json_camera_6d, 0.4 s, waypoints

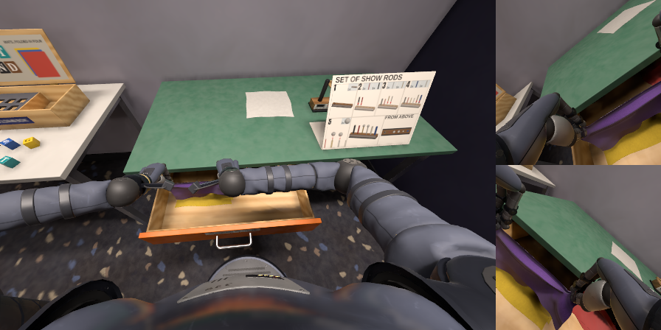R -92 51 645, -7 47 88, -24 -86 44, 0, tips 14 37 125, 22 48 125, 5 48 126, -13 47 122, -27 49 109. L -303 63 634, 2 46 89, 8 89 -46, 0, tips 15 -36 126, 21 -49 125, 4 -49 126, -13 -47 121, -27 -49 110. Base. Head -3 54. Camera 1379, 0 -58 -81
{"right": {"position": [-0.092, 0.051, 0.645], "rotation": [-0.968, 0.182, -0.171, -0.241, -0.863, 0.445], "gripper": 0.000, "thumb": [0.014, 0.037, 0.125], "index": [0.022, 0.048, 0.125], "middle": [0.005, 0.048, 0.126], "ring": [-0.013, 0.047, 0.122], "little": [-0.027, 0.049, 0.109]}, "left": {"position": [-0.303, 0.063, 0.634], "rotation": [0.997, -0.078, 0.018, 0.078, 0.886, -0.458], "gripper": 0.000, "thumb": [0.015, -0.036, 0.126], "index": [0.021, -0.049, 0.125], "middle": [0.004, -0.049, 0.126], "ring": [-0.013, -0.047, 0.121], "little": [-0.027, -0.049, 0.110]}, "base": [0.000, 0.000, 0.000], "head": [-0.053, 0.947]}

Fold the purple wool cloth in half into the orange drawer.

{"right": {"position": [-0.094, 0.025, 0.665], "rotation": [-0.948, 0.238, -0.213, -0.303, -0.879, 0.369], "gripper": 0.000, "thumb": [0.018, 0.062, 0.116], "index": [0.019, 0.037, 0.120], "middle": [0.004, 0.041, 0.122], "ring": [-0.013, 0.047, 0.122], "little": [-0.027, 0.049, 0.109]}, "left": {"position": [-0.306, 0.037, 0.655], "rotation": [0.996, -0.082, 0.023, 0.084, 0.918, -0.388], "gripper": 0.000, "thumb": [0.018, -0.063, 0.115], "index": [0.020, -0.036, 0.119], "middle": [0.005, -0.041, 0.122], "ring": [-0.013, -0.047, 0.121], "little": [-0.027, -0.049, 0.110]}, "base": [-0.001, 0.000, 0.000], "head": [-0.053, 0.947]}
